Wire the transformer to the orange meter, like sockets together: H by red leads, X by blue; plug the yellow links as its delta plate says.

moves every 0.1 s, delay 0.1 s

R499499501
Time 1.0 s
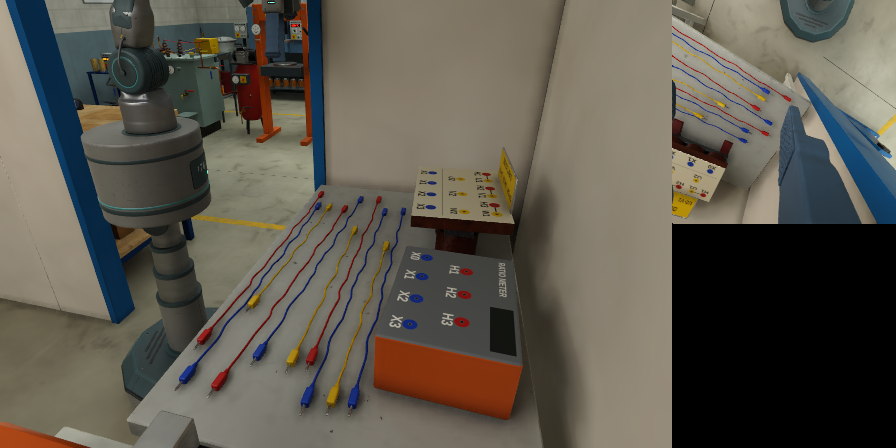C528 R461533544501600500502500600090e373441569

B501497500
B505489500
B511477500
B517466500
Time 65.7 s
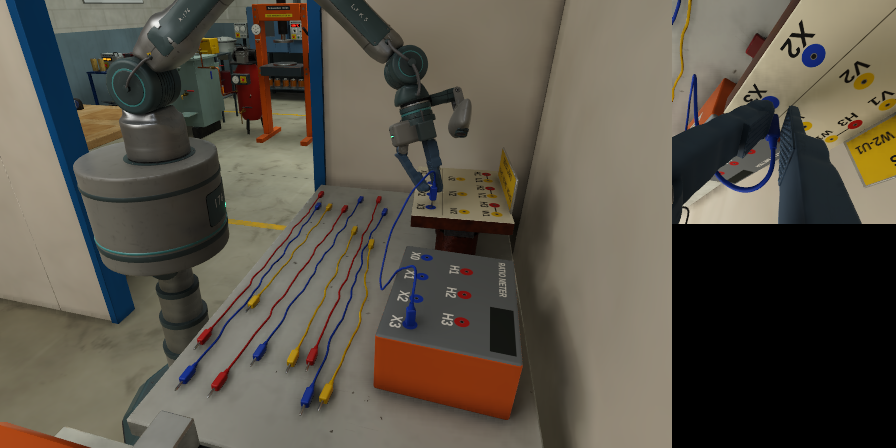C528 R550589455526591469596478517012e458474493

R498508500
R498510501
R498511501
hold
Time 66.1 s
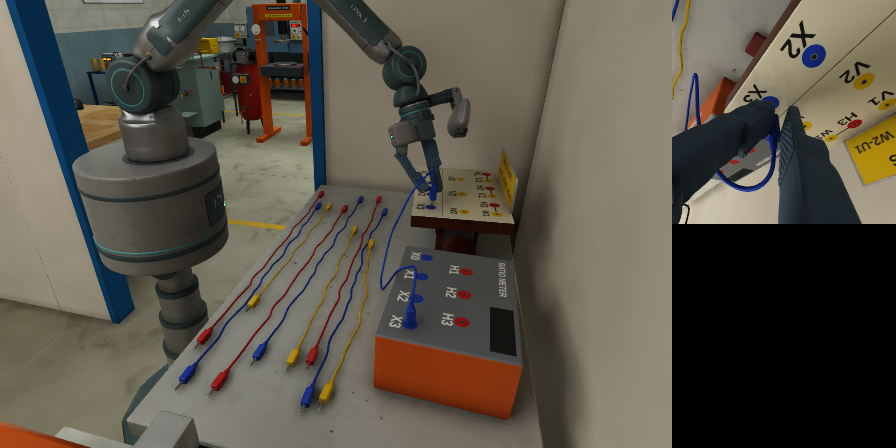C528 R550589455527591467596478518011e459474493

hold
R497502502
R496494505
R495489505
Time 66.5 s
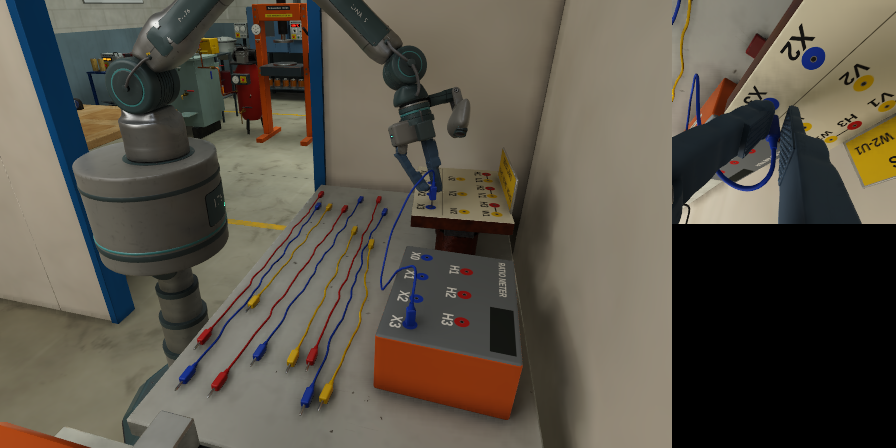C528 R550589455526591468596478517011e459474493

R495487505
R496491503
hold
hold
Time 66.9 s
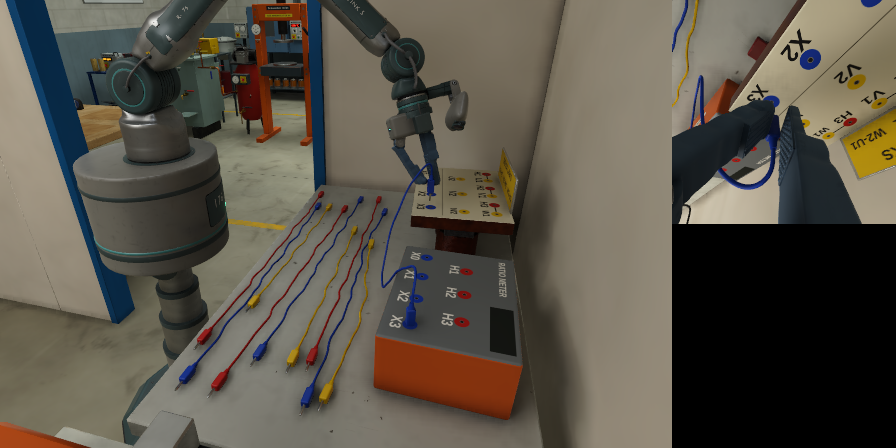C528 R549586457526591469596478517011e457471494

R499499501
hold
hold
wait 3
R499499501503500502500
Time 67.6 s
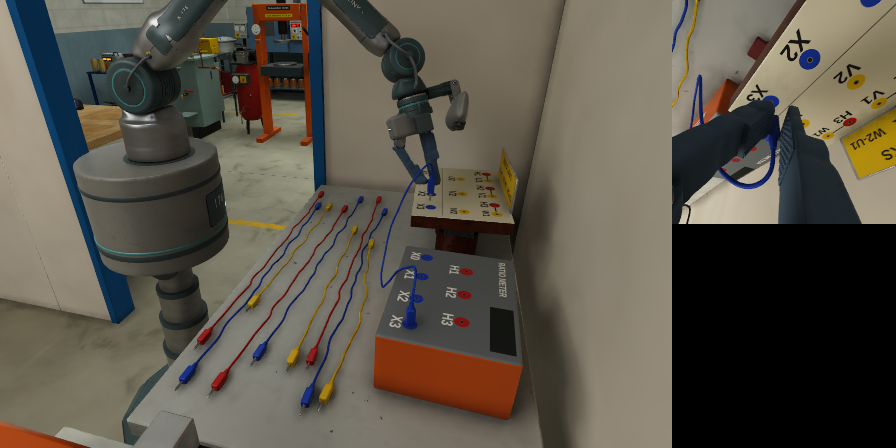C528 R549586457526591469596478517011e456471494

R499499501506500505500
R499499500507500506500
R499499500507500504500
R498499501504500502500
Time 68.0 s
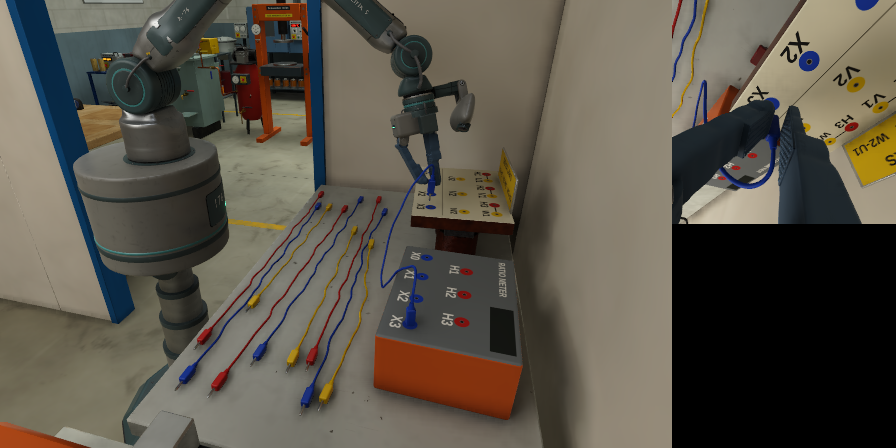C528 R549586457521595476597483516011e458473492

hold
hold
hold
R501502499
